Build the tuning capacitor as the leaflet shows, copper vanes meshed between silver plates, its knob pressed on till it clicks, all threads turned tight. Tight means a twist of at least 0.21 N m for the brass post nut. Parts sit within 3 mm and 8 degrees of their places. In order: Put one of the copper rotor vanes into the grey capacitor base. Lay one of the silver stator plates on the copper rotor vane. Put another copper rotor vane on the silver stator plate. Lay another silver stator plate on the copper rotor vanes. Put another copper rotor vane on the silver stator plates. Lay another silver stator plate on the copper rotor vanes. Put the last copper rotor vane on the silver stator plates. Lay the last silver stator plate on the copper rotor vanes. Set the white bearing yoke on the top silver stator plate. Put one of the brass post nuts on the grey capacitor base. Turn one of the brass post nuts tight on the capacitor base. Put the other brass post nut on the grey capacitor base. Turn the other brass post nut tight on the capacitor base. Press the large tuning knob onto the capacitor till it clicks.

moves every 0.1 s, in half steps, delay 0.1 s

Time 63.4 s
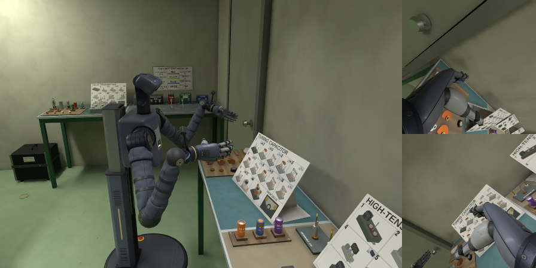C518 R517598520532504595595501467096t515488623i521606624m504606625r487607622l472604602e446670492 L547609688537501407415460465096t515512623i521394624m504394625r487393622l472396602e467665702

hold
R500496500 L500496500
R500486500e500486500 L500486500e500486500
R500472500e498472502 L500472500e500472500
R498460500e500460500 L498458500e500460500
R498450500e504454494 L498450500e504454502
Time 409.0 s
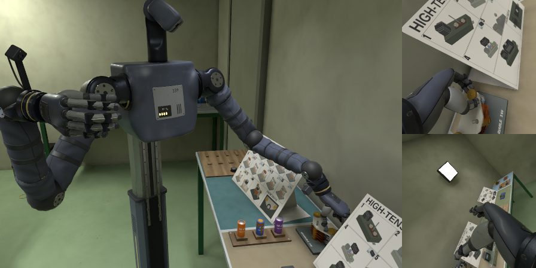C518 R457527381594504533533501406096t515488623i521606624m504606625r487607622l472604602e390599418 L618657452500600500418500557024t522475624i525435625m506437625r490457556l478458551e558603536

L502498500500422498500t498473491i498514496m500514494r500500503l500501503
L502498502500450498500t502471490i498513496m499516493r500500497l501500497
Lt503479494i498507498m499513495r500500497
L502500504502510500500t503479493m499514494r500500497l501499498e510494512
L502502504502526500500t504476491i498508497m499515493r500499497l500499498
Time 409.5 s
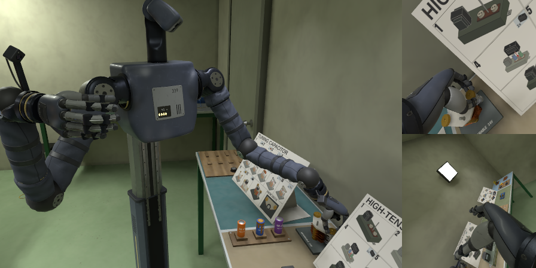C518 R456527380594504533533502406096t515488623i521606624m504606625r487607622l472604602e390599418 L617657452500600499401500510018t517471624i524439625m506436626r490460561l479461555e550608525

L502502504500532500500t503473490i498510496m499516493l500500498
L502502504500534500500t502472489i498511496m499516493r500499498l500499498
L502502504500534500500t501473490
L502502504500534500500t499473490r499499498l500499499
L502502504500534500500
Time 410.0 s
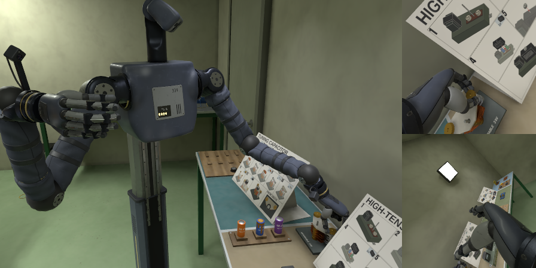C518 R456527380594504533533502406096t515488623i521606624m504606625r487607622l472604602e390599418 L618657452500600500407500537017t522470624i523439625m505438625r490458557l479459552e554606532

L500502502500536500500
L500502502500536500500t494474490i499512496m500513494r500499499l500499499
L500502502500532500500
L500502502500520500500t491476490i499513495
hold
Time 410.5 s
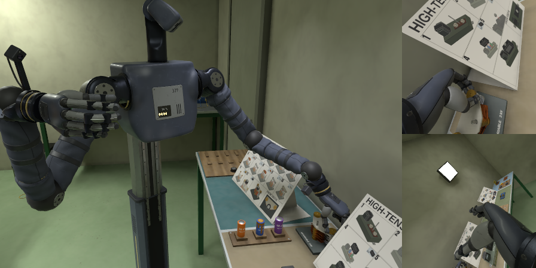C518 R456527380594504533533501406096t515488623i521606624m504606625r487607622l472604602e390599418 L618657452500600500423500563015t527468623i523438625m504440625r490457556l478458551e559602538

Lt489476491
hold
Lt493482494i498509497m501509496
L502500502t497493498i499503499m501503499
L500498502t500501500i500499500m500499500
Lt500502500i500498500m499498500
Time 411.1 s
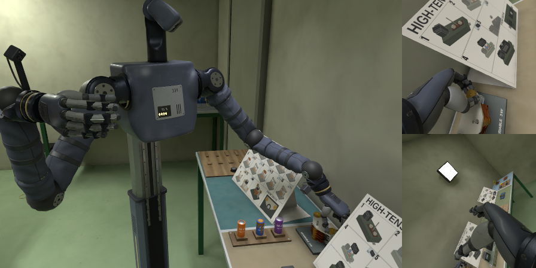C518 R456527380594504533533502406096t515488623i521606624m504606625r487607622l472604602e390599418 L618657452500600500425500566016t526469624i524438625m505439625r490457555l478458551e560602538

L500498500t500503500i500497500m499497500
Lt499504500i500497500m500496500
L500496500t494510500i500491500m501489500r500502504l500502504
L500492500t491508501r500501503l500501503
L500486500t492505501m502493500r500502507l501502506
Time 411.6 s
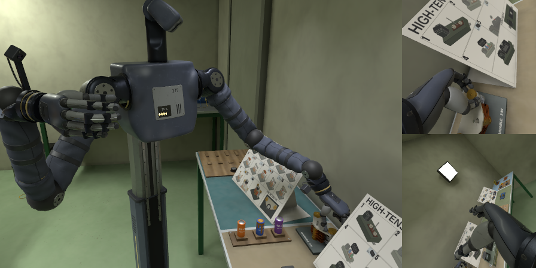C518 R456527380594504533533501406096t515488623i521606624m504606625r487607622l472604602e390599418 L618657453500600500425500566025t526474624i524433625m504435625r490457556l478458551e560602538

L500478498t494502500r500501504l501500503
L500470502t497503500i500496500m501496500l500500503
L494452518498502498500t498505500i500495500m500495500r500500502l500500502
L488432536498506496500m500496500r500500502
L484416550496506494500r500500502
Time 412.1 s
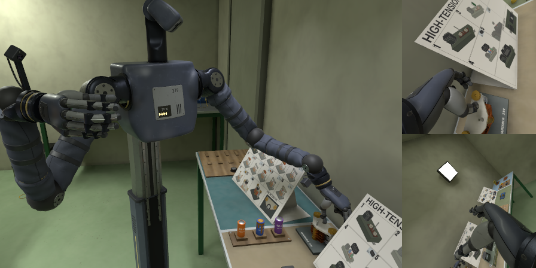C518 R456527380594504533533502406096t515488623i521606624m504606625r487607622l472604602e390599418 L617649454501600499425501566045t516483624i524423625m506423625r490460563l478460557e561600542

L484408556496506492500r500500502l501500501
L482406558496506494500r500500502
L482404556496508494500l500501501e518448576
L484404554498508494500l500501501
L484406556498506494500
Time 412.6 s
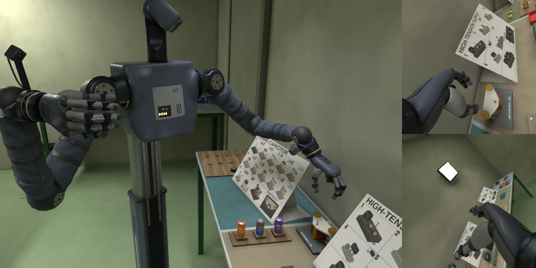C518 R456527380594504533533501406096t515488623i521606624m504606625r487607622l472604602e390599418 L613625468508600495430509571049t515485624i524421625m506421625r490460566l479460559e564591562

L484406558496506494500
L482406560498508492500
L480410566500508492500e482454564
L478418574500510494500e462480558
L476432582502512494500
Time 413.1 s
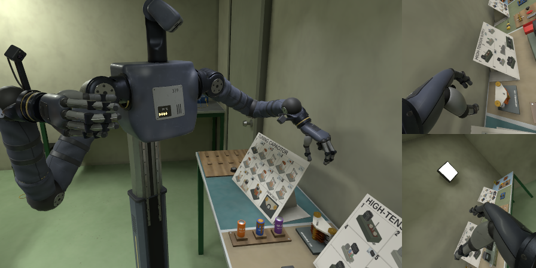C518 R456527380594504533533501406096t515488623i521606624m504606625r487607622l472604602e390599418 L609601482514599492435515575049t515486624i524421625m506421625r490460566l479461560e564576581

L477444592506514492500
L475458600508516492500
L473474606510518494500
L473492610512518494500
L473504610514518496500
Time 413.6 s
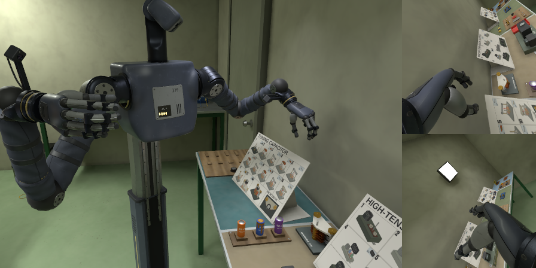C518 R456527380594504533533501406096t515488623i521606624m504606625r487607622l472604602e390599418 L601585509521598494448516584049t515486624i524421625m506421625r490460566l479461560e545580593

L471512608512516496500
L469516608512514498500
L463522606510510498500
L459524604508504500500
L457528602506500500500
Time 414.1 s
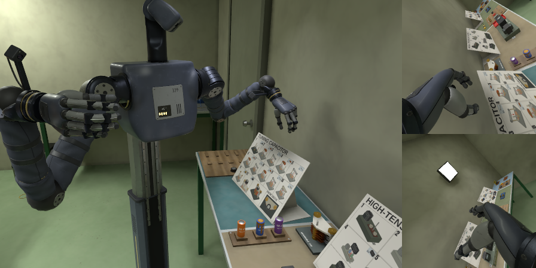C518 R456527380594504533533501406096t515488623i521606624m504606625r487607622l472604602e390599418 L593588538525597501461509592049t515486624i524421625m506421625r490460566l479461560e521586598

L453530600504498500500
L449534596502494502500
L447536592500490502500
L445538590498486502500
L443538588496484504500
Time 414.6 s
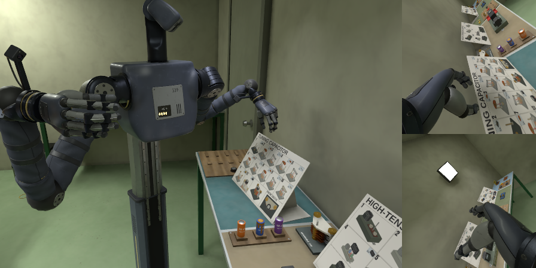C518 R456527380594504533533501406096t515488623i521606624m504606625r487607622l472604602e390599418 L579596564525597504458507591049t515486624i524421625m506421625r490460566l479461560e493589595

L441538586496484504500
L443538588498486502500e444514458
L443540588498486502500e462524454
L444542584498484504500e476528456
L446548582498482504500e496538454
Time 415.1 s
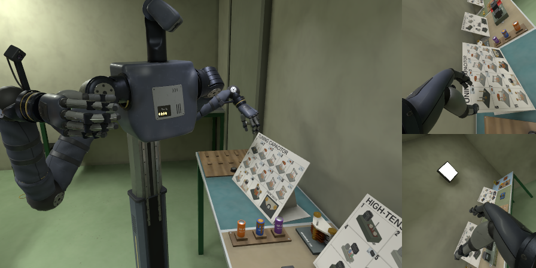C518 R456527380594504533533501406096t515488623i521606624m504606625r487607622l472604602e390599418 L563607588523597504446509584049t515486624i524421625m506421625r490460566l479461560e474592584

L450556580496480506500e516548450
L456568572494476508500e532552448
L464582562494472510500e542552448
L476596544494468512500e552554444
L488604528494466514500e562552442
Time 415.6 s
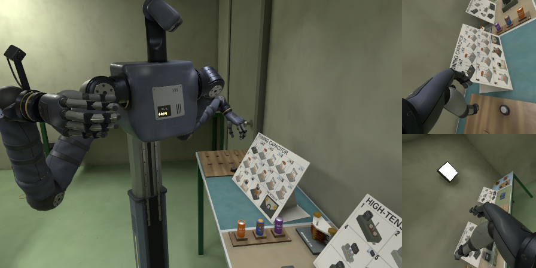C518 R456527380594504533533501406096t515488623i521606624m504606625r487607622l472604602e390599418 L549624608517599503429510570049t515486624i524421625m506421625r490460566l479461560e479604571

L498608514494466516500e560544442
L506608504496466516500e552534446
L508602500498470514500e542524452
L508592500498476510500e528516466
L506576502500484508500e516508480
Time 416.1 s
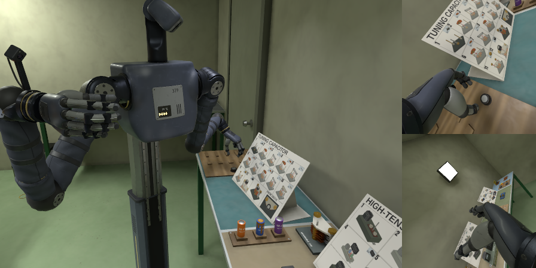C518 R456527380594504533533502406096t515488623i521606624m504606625r487607622l472604602e390599418 L547652612504600500411503545049t515486624i524421625m506421625r490460566l479461560e493615557

L502558500500492504500e510504490
L502534500
L500514500
hold
L500500500
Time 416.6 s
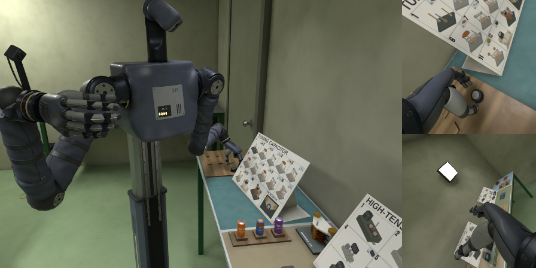C518 R456527380594504533533501406096t515488623i521606624m504606625r487607622l472604602e390599418 L548666612500600499407500538049t515486624i524421625m506421625r490460566l479461560e495616554

hold
hold
L502510498
L502522498
L502528496
L502524498
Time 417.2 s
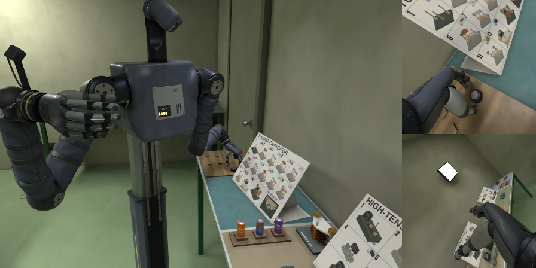C518 R456527380594504533533501406096t515488623i521606624m504606625r487607622l472604602e390599418 L548668612500600500408500538049t515486624i524421625m506421625r490460566l479461560e495616554

L502520500
L500514500
L500508500
hold
hold
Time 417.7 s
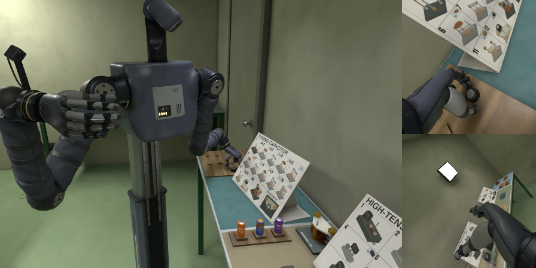C518 R456527380594504533533501406096t515488623i521606624m504606625r487607622l472604602e390599418 L548673612500600500407500538049t515486624i524421625m506421625r490460566l479461560e496616554

Lt500496500i500504500m500504500
Lt500495500i500505500m500505500
Lt500495500m500505500
Lt500496500i500504500m500505500
Lt500496500i500504500m500505500
Lt500496500i500504500m500505500
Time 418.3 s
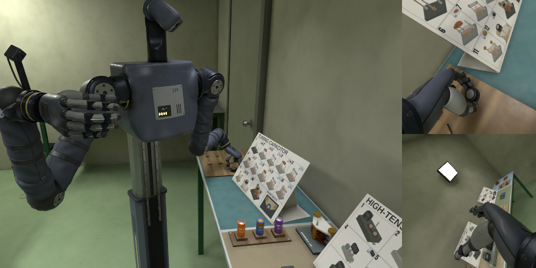C518 R456527380594504533533501406096t515488623i521606624m504606625r487607622l472604602e390599418 L548673612500600500407500538039t515480624i524427625m506427625r490460566l479461560e496616554

Lt500496500i500504500m500505500
Lt499495500i500504500m500505500
Lt499500500i500504500m500499500
Lt500494499i499501500m500502499r500500499l500500499
Lt501488497i499503499m500505498r500500497l501500498
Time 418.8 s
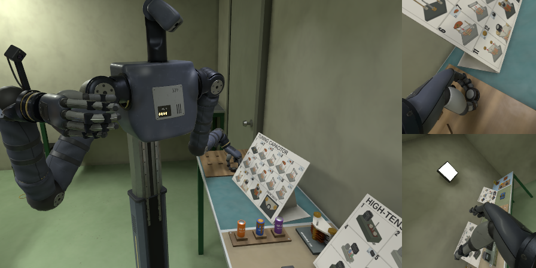C518 R456527380594504533533501406096t515488623i521606624m504606625r487607622l472604602e390599418 L548673612500600500407500538031t515478625i524432625m506432626r490460566l479461560e496616554

Lt502484496i499505499m500507498l501500497
Li499506498r500500497
L500496500i499508498m500508497r500500497l501500497
L500490500r500500497
L500482500r500500497l500499498
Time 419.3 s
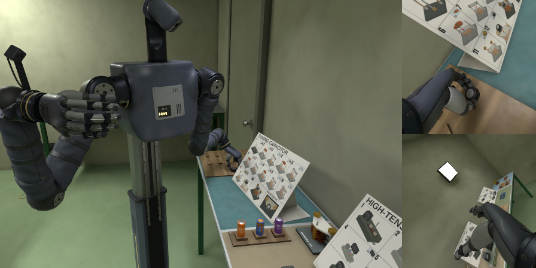C518 R456527380594504533533501406096t515488623i521606624m504606625r487607622l472604602e390599418 L548673612500600500407500538029t516475624i524431625m506432625r490460563l479461557e496616554

L500476500m500508498r500500497l500500498
L500474500
L498474500r500499498l500499498
L498484500
hold
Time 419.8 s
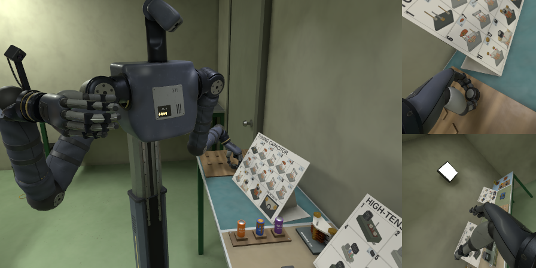C518 R456527380594504533533501406096t515488623i521606624m504606625r487607622l472604602e390599418 L548667611500600500407500538029t516476624i524431625m506432625r490460559l479461553e495616554

Lr499499499l500499499
hold
L502496500e510504494
L502472500502500496500t500486497r500499499l500499499e514506488
L500446498504502492500e508506486
L500422494508504486500e516506478
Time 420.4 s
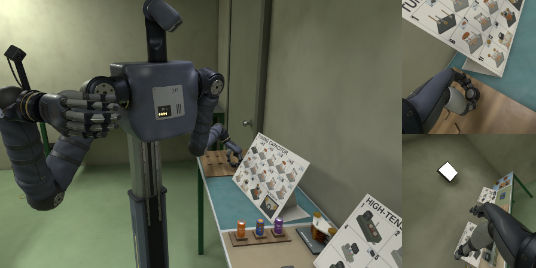C518 R456527380594504533533501406096t515488623i521606624m504606625r487607622l472604602e390599418 L548665611501600500407501538029t516476624i524431625m506432625r490458557l478459551e496617553

L498406490512504478500e518508472
L500396490514506472500e516506474
L498394488516508470500e508504484
L500390488518508470500e504502490
L500392488516508470500e504502496
